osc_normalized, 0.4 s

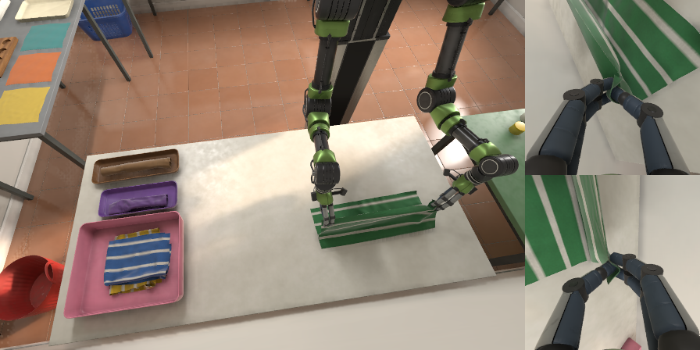R 624 -290 117, 71 7 -70, 70 -1 71, 0, tips 0 -3 146, 12 5 147, -12 6 147. L 628 156 116, 37 -63 -68, -46 51 -72, 0, tips 0 3 145, 12 -4 148, -12 -5 148. Base. Camera 844 -563 1057, -44 6 -90, 16 99 -1

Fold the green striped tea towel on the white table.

[-0.152, -0.001, -0.115, -0.012, 0.041, -0.007, 1.00, 0.000, 0.000, 0.000, 0.000, 0.000, 0.000, 0.000, 0.000, 0.000, -0.143, 0.006, -0.115, 0.058, 0.022, -0.079, 1.00, 0.000, 0.000, 0.000, 0.000, 0.000, 0.000, 0.000, 0.000, 0.000, 0.000, 0.000, 0.000]
